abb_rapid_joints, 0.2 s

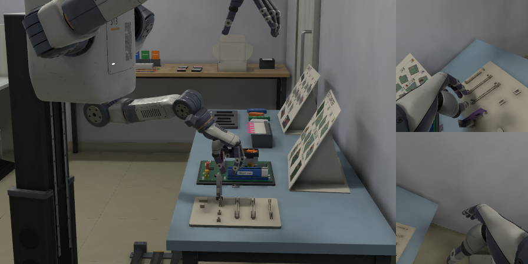R joints 113 18 -78 112 -100 101 -89, 451 17 1336, 0 0 -100, 100 0 0, 96, tips 15 -12 123, 21 106 124, 4 106 125, -13 107 122, -28 104 102. L joints -32 19 -2 136 -3 -64 28, 341 262 919, 7 2 -100, -98 -17 -8, 14, tips 15 -32 125, 23 -61 126, 6 -61 125, -10 -41 66, -21 -39 60. Torso joints 844. Base. Camera 749 -1410 1431, -28 93 -23, 96 29 0
T_ROB_R: MoveAbsJ [112.6,18.2,-78.4,111.8,-100.3,101.4,-88.8], vmax, fine, tool0;
T_ROB_R: g_MoveTo 96.0;
T_ROB_R: Set_thumb [14.9,-12.0,123.1];
T_ROB_R: Set_index [21.1,105.6,124.2];
T_ROB_R: Set_middle [3.9,106.3,125.3];
T_ROB_R: Set_ring [-12.6,106.7,121.6];
T_ROB_R: Set_little [-28.1,104.4,102.2];
T_ROB_L: MoveAbsJ [-32.5,19.3,-2.4,136.0,-3.4,-63.8,28.0], vmax, fine, tool0;
T_ROB_L: g_MoveTo 13.9;
T_ROB_L: Set_thumb [14.6,-32.4,124.7];
T_ROB_L: Set_index [23.2,-61.3,125.8];
T_ROB_L: Set_middle [6.3,-61.3,124.9];
T_ROB_L: Set_ring [-9.9,-40.5,66.2];
T_ROB_L: Set_little [-21.3,-39.1,59.6];
Set_torso [844.5];
Set_base [0.0,0.0,0.0];

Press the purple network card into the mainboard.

T_ROB_L: MoveAbsJ [-34.8,16.9,0.6,136.5,-1.4,-65.5,25.7], vmax, fine, tool0;
T_ROB_L: g_MoveTo 14.0;
T_ROB_L: Set_thumb [14.7,-32.3,124.7];
T_ROB_L: Set_index [23.2,-61.5,125.8];
T_ROB_L: Set_middle [6.3,-61.2,125.4];
T_ROB_L: Set_ring [-9.9,-40.6,66.4];
T_ROB_L: Set_little [-21.0,-39.3,59.2];
Set_base [0.0,0.2,0.0];
